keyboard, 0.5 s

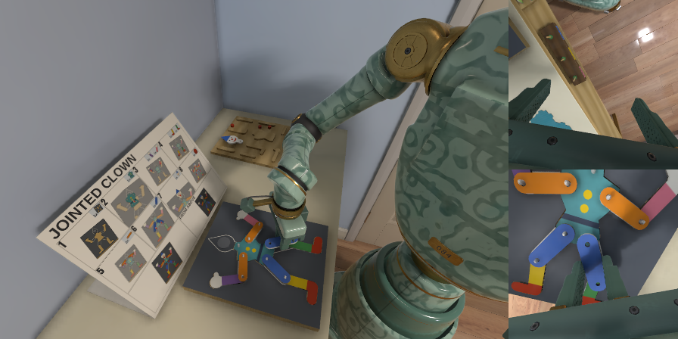R 73 547 328, 0 100 -1, -24 1 97, 25. L 215 425 3, 0 100 0, 53 0 -85, 110. Base. Camera 603, 1 69 72, 100 -1 0

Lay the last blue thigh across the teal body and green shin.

R> f4 q1 x2
